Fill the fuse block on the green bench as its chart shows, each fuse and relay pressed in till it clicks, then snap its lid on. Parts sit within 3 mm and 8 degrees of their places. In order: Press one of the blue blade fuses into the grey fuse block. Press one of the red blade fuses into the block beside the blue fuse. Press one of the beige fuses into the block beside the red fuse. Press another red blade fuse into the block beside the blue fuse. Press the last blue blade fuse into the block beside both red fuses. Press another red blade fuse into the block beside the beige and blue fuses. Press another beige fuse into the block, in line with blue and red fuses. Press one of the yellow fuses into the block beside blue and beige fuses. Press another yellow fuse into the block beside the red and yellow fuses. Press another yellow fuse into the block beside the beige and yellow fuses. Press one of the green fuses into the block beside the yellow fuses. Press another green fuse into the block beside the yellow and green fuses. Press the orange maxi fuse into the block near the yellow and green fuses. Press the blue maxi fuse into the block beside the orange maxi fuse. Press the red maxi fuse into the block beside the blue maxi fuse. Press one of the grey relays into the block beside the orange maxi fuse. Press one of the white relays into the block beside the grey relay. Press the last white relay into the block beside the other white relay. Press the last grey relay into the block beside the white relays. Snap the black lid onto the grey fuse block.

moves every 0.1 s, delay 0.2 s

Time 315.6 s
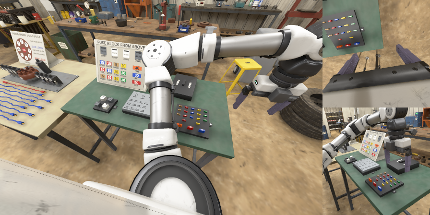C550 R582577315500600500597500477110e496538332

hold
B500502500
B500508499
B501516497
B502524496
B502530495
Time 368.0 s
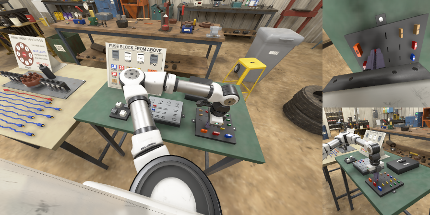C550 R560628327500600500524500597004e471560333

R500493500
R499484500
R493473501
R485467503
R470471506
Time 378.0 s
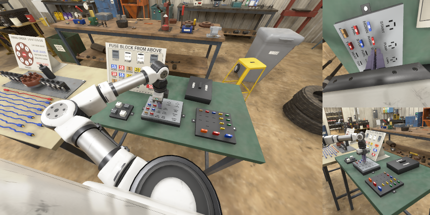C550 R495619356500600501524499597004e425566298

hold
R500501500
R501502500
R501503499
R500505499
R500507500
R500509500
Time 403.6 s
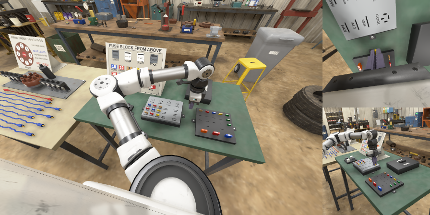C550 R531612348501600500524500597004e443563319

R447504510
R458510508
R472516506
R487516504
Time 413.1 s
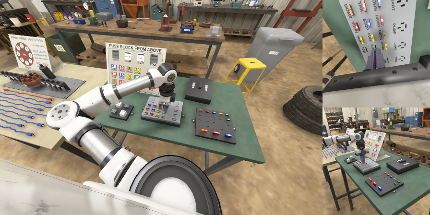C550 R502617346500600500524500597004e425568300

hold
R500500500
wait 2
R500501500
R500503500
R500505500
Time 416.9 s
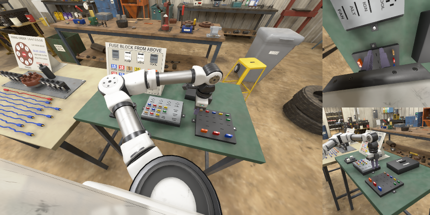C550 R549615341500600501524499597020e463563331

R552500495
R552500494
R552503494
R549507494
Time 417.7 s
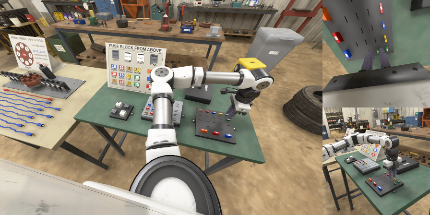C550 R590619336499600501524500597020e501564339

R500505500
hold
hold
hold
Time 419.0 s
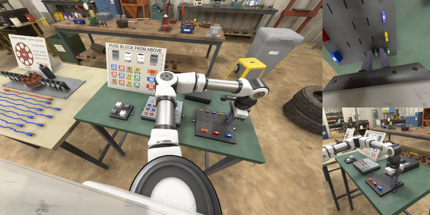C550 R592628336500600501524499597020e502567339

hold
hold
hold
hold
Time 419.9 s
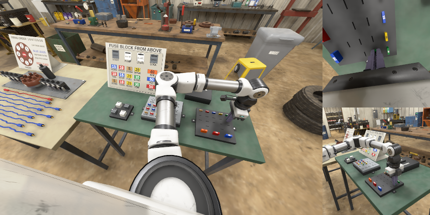C550 R592626336500600501524499597004e501566339

R469471501
R454481501e455494495
R446491502e448502493
R444497502e446503489
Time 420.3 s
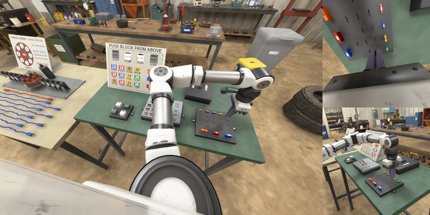C550 R582614336500600501524499597004e489560338

R444500502
R444501501
R443501501
R443501502
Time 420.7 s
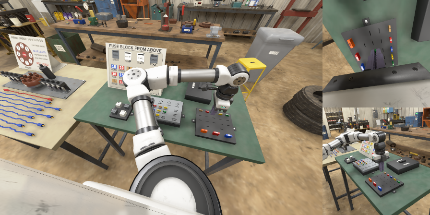C550 R561612337501600501524499597004e471561334

R444500502
R445500501
R444500502
R444501502
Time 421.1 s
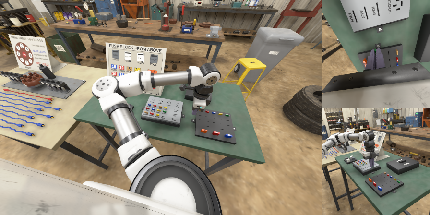C550 R534612338501600501524499597004e443564318

R444502502e463512459
R447504502
R458511501
R472516501
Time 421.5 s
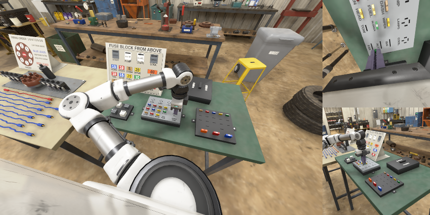C550 R510613339501600501524499597004e426569300

R486515501
R496511500
R500506500
hold
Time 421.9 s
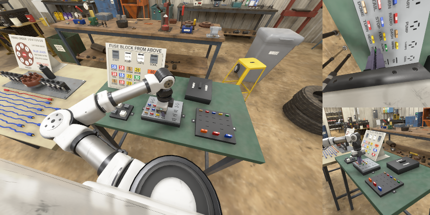C550 R499619339500600501524499597004e422573294

R500500500
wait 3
R501501500
R501502500
R500503500
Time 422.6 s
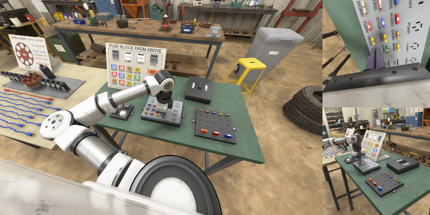C550 R499620339500600501524499597004e422573294

R500505500
R500507500
R500510500
R500512500
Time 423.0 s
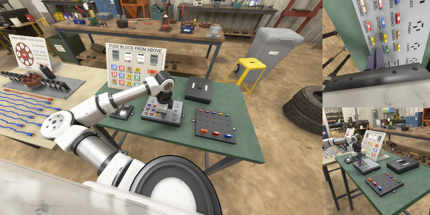C550 R499621339500600501524499597004e422573294

R500511500
R500507500
R500504500
R500501500
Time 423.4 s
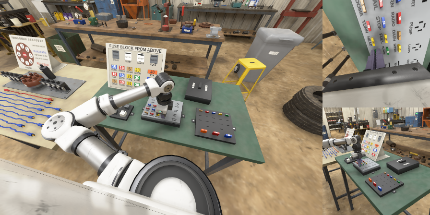C550 R499622339500600501524499597004e422574294

R500500500
hold
hold
R500500500500500500516
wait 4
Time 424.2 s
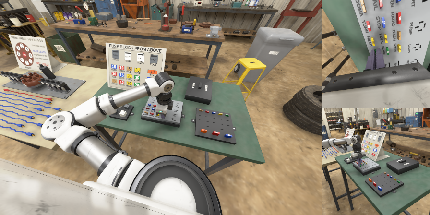C550 R499622339500600501524499597004e422574294

hold
hold
hold
R500494500500500500504
R502487499
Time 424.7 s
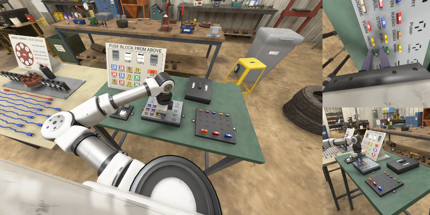C550 R499622339500600501524499597020e421574294

R514485495
R527486490
R538491485
R545496482
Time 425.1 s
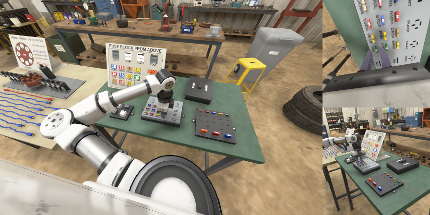C550 R504617337500600501524499597024e424570298

R547499481
R547500482e535496537
R548500482e537495536
R548500481e540493534
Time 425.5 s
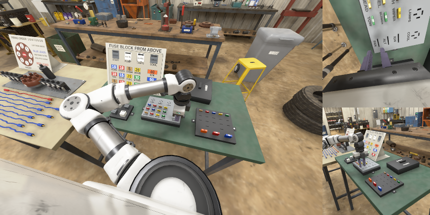C550 R520615331500600501524499597024e433567309

R547502481e544493532
R546504482
R537509486
R525513491
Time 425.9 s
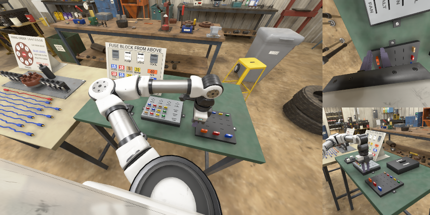C550 R543615322500600501524499597024e456563327

R513513495
R504510498
R500505500
hold
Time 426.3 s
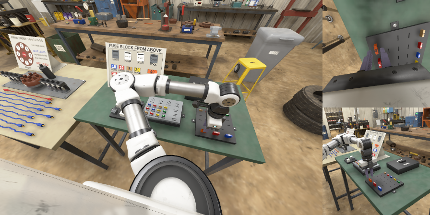C550 R553620318500600501524499597024e463564331

hold
hold
R500509500
R501518500
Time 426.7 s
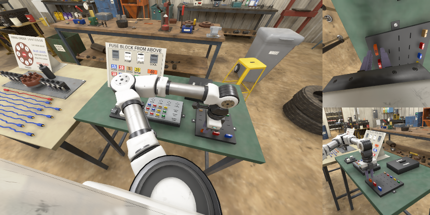C550 R552621318500600501524499597024e463564331

R501516500
R500509500
R499504500
hold
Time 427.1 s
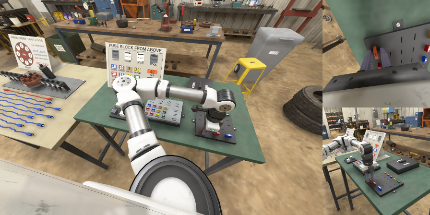C550 R553627318500600501524499597024e463567331

hold
R501500500500500500476
hold
R500500500
hold
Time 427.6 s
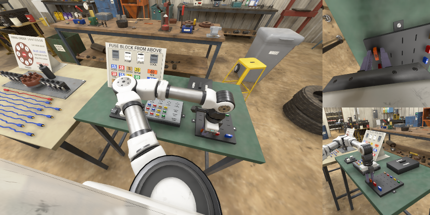C550 R553627318500600501524499597024e463567331

hold
hold
hold
hold
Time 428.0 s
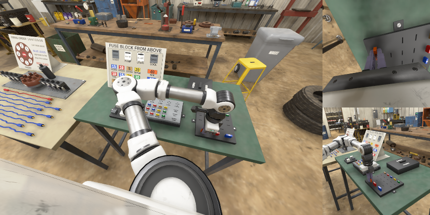C550 R553627318500600501524499597008e463567331

R500490500
R499479501
R496471504
R491469508
R482473517
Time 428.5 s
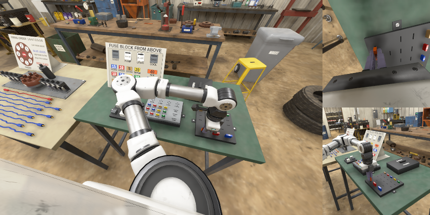C550 R552621318500600501524499597008e462563331

R473480525e472500485
R467489530
R465497532
R465500533
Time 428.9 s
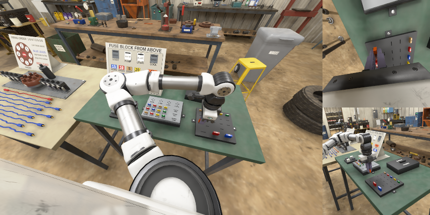C550 R545611325500600501524499597008e455561327

R465501532
R465502532
R467504531
R474510525
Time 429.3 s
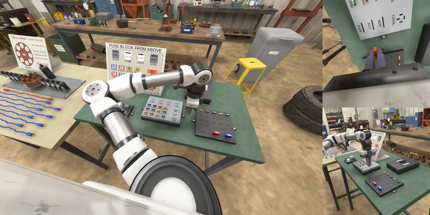C550 R528611341500600500524500597008e440565316

R482514517
R491514508
R498510502
R500505500
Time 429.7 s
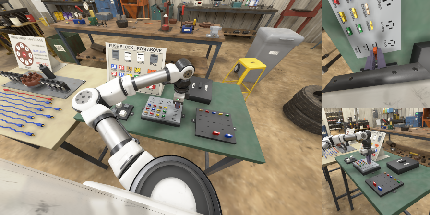C550 R518615350500600500524500597008e436568313

hold
hold
hold
R501500500
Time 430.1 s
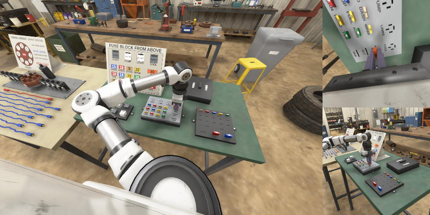C550 R518617350500600501524499597008e436569313

R502501500
R501502500
R500503500
R500504499
R500507499
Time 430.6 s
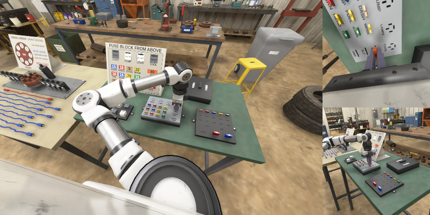C550 R518618350500600501524499597008e436569313

R500511500
R500514500
R500512500
R500509500
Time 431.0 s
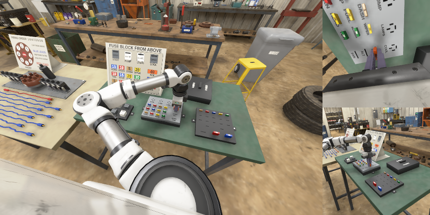C550 R518620350500600501524499597008e436570313

R500503500
R500500500
hold
hold
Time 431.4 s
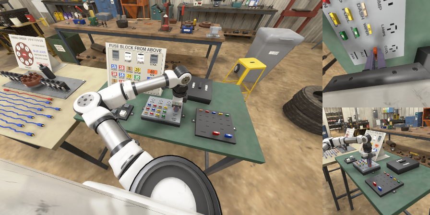C550 R518621350500600501524499597008e436571313

R500500500500500500516
hold
hold
hold
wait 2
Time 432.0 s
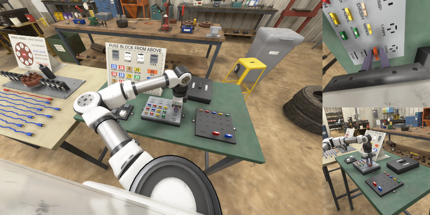C550 R518621350500600501524499597024e436571313

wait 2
R500490500
R502480499
R512479493
R524484486
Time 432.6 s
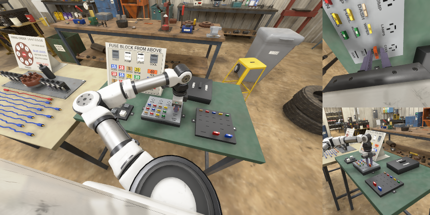C550 R518618350500600501524499597024e436570313

R534490480
R539496475e525497521
R541499474
R542500474
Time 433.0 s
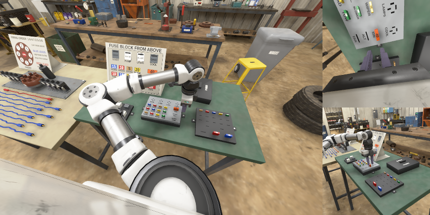C550 R532612342500600501524499597024e445565320

R542500474
R542501474
R541501474
R541500475
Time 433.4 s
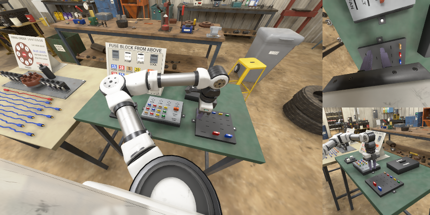C550 R548612332500600501524499597024e456563327

R542500475
R542500474
R542503474
R539507476
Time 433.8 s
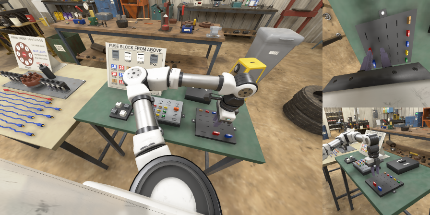C550 R566613321500600501524499597024e474560335

R530514482e535508506
R519518489
R508516495
R502511499
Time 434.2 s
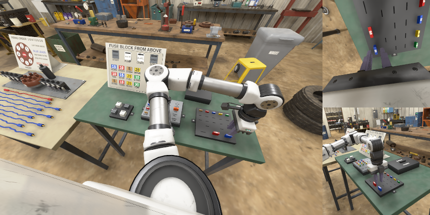C550 R581618311499600501524499597024e495561339

R500506499
hold
hold
hold
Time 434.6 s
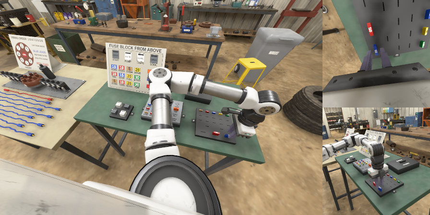C550 R582621311500600501524499597024e496563339

R500509500
R501518500
R501516500
R500509500
R499504500
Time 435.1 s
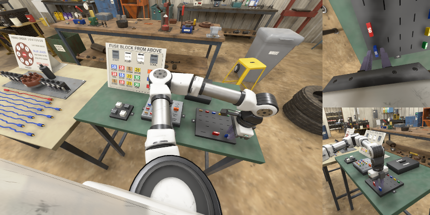C550 R582626311500600501524499597024e496565339

hold
hold
R500500500500500500476
hold
hold
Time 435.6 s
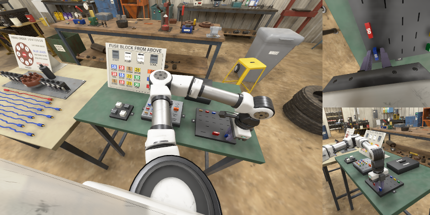C550 R582628311500600501524499597024e496566339

hold
hold
hold
hold
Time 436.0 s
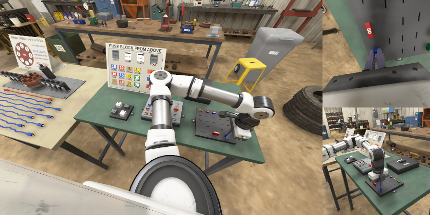C550 R582628311500600500524500597008e496566339

hold
R501490500
R500479501
R496469502
R490464504
R477468511
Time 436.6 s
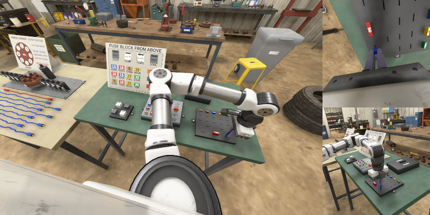C550 R581620311500600501524499597008e495562339

R465475517
R456486521
R453495523
R453500523e449511485
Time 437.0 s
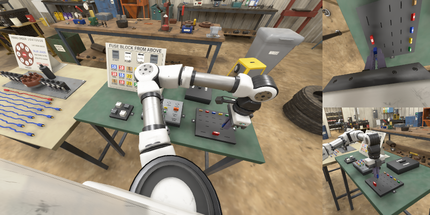C550 R568609318501600501524499597008e479558336

R453501523
R452500523
R452500523
R453500523
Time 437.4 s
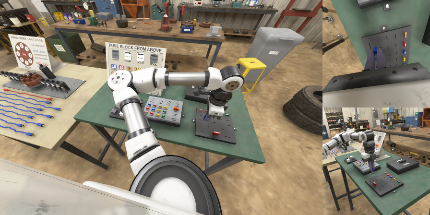C550 R547608328501600501524499597008e457562328

R453501523e461499471
R453503523e463492468
R455507521e468498470
R466514516e477507478
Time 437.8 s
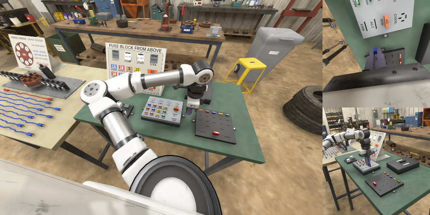C550 R526609338500600500524499597008e440562315

R479520511
R491518505
R498512501
R500505500
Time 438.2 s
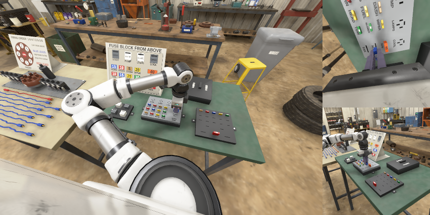C550 R516616343500600500524500597008e433566309

hold
R500500500
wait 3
R501501500
R501502500
R500503500
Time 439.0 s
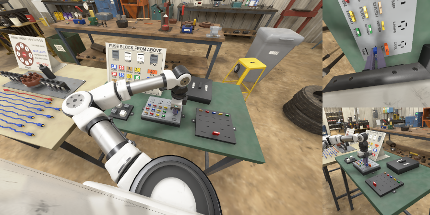C550 R516617343500600501524499597008e433567309

R500504500
R500507500
R500511500
R500514500
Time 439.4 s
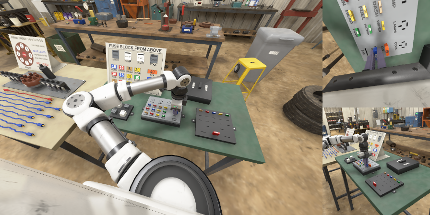C550 R516619343500600501524499597008e433567309

R500512500
R500509500
R500503500
R500500500
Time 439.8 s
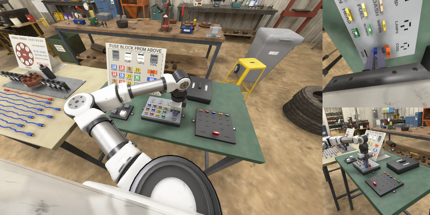C550 R516622343500600501524499597008e433569309

hold
hold
R500499500500500500516
hold
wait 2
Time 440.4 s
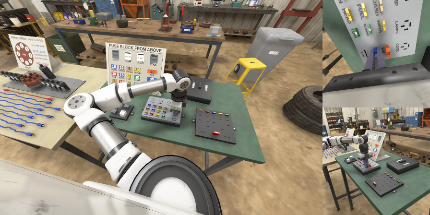C550 R516621343500600500524500597008e432568309

hold
hold
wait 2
R500491500
R502481499
